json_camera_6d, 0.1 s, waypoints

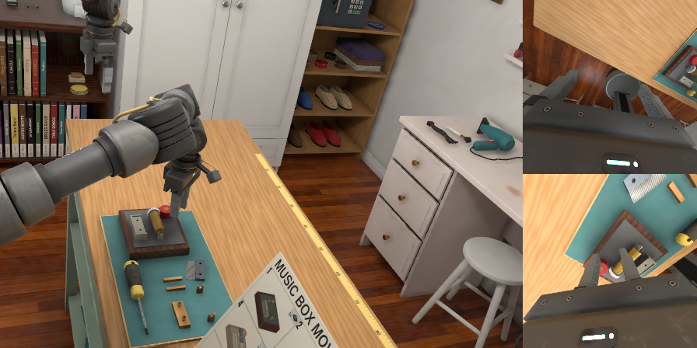R -204 84 1374, -19 84 51, -30 44 -84, 36. L -439 -256 1497, -20 84 51, 58 52 -63, 110. Base. Camera 910, 20 -84 -51
{"right": {"position": [-0.204, 0.084, 1.374], "rotation": [0.935, 0.315, -0.165, -0.299, 0.444, -0.844], "gripper": 0.036}, "left": {"position": [-0.439, -0.256, 1.497], "rotation": [0.793, -0.167, 0.585, 0.576, 0.517, -0.633], "gripper": 0.110}, "base": [0.000, 0.000, 0.000]}

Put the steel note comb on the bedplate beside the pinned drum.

{"right": {"position": [-0.149, 0.136, 1.310], "rotation": [0.396, 0.539, -0.743, -0.898, 0.059, -0.435], "gripper": 0.036}, "left": {"position": [-0.439, -0.256, 1.496], "rotation": [0.793, -0.168, 0.585, 0.576, 0.518, -0.633], "gripper": 0.110}, "base": [0.000, 0.000, 0.000]}
